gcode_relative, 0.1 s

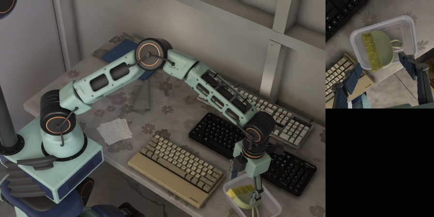R 249 -548 111, 1 4 -100, -40 -92 -4, 94. Base. Camera -599 -873 1332, 56 42 -71, 60 -80 0

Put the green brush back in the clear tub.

G91 G1 X-2.9 Y6.9 Z15.1 A0.0 B0.0 C0.0 S134.3
